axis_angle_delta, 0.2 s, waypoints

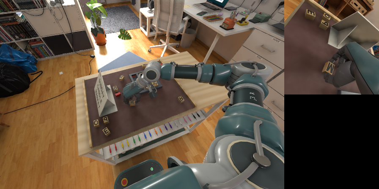R 440 -95 32, -1 0 -100, 22 98 0, 17, tips 15 24 124, 15 69 126, 7 43 74, -10 40 66, -21 39 59. Base. Camera 121 -30 549, 55 -21 -81, -36 -93 0

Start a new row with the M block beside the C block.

position: 0.0 0.0 0.4; gripper: 1.2; thumb: 0.0 0.3 0.0; index: 0.0 -0.4 0.0; middle: 0.0 0.0 0.0; ring: 0.0 0.0 0.0; little: 0.0 0.0 0.0
base: 0.0 0.0 0.0
